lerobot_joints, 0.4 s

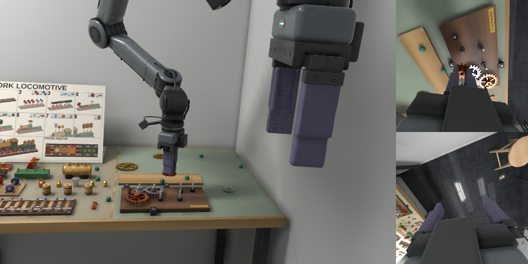R joints -6 107 -12 130 -65 2 129, 303 -437 414, 0 0 -100, 0 -100 0, 94. L joints -31 38 -23 110 -36 -60 53, 158 255 89, 0 0 -100, -34 -94 0, 17. Torso joints 767. Base. Camera 192 -791 514, 4 96 -28, 100 -2 7
{"right_j1.pos": -6.4, "right_j2.pos": 107.0, "right_j3.pos": -11.7, "right_j4.pos": 129.9, "right_j5.pos": -65.3, "right_j6.pos": 1.6, "right_j7.pos": 129.5, "right_grip.pos": 100, "left_j1.pos": -30.6, "left_j2.pos": 37.7, "left_j3.pos": -22.6, "left_j4.pos": 109.7, "left_j5.pos": -35.7, "left_j6.pos": -60.4, "left_j7.pos": 52.6, "left_grip.pos": 18, "t1.pos": 767.3, "forward.pos": 0.0, "left.pos": 0.0, "turn_left.pos": 0.0}

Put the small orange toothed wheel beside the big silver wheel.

{"right_j1.pos": -6.4, "right_j2.pos": 107.0, "right_j3.pos": -11.8, "right_j4.pos": 129.9, "right_j5.pos": -65.2, "right_j6.pos": 1.6, "right_j7.pos": 129.4, "right_grip.pos": 100, "left_j1.pos": -26.6, "left_j2.pos": 36.0, "left_j3.pos": -36.8, "left_j4.pos": 109.2, "left_j5.pos": -20.7, "left_j6.pos": -64.6, "left_j7.pos": 46.4, "left_grip.pos": 0, "t1.pos": 767.4, "forward.pos": 0.0, "left.pos": 0.0, "turn_left.pos": 0.0}
